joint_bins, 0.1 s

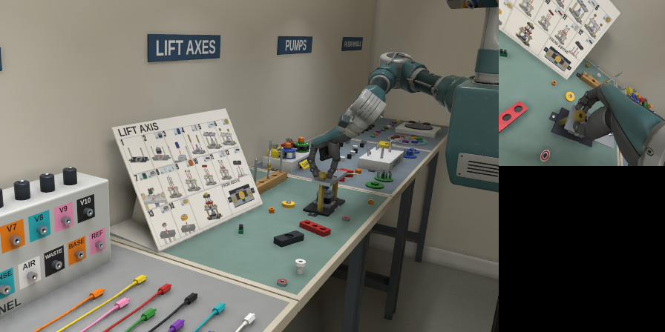R joints 103 36 -107 134 -124 86 -72, 433 -35 120, -2 -1 -100, 99 -10 -2, 22, tips 13 28 124, 25 65 126, 6 66 125, -10 42 56, -22 42 51. Torso joints 695. Base. Camera -10 1234 504, 45 -85 -27, -87 -48 5

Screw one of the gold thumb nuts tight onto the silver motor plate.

130 140 126 128 129 101 86 15 128 132 127 128 126 128 128 126 127 128 128 126 128 128 127 128 128 128 128
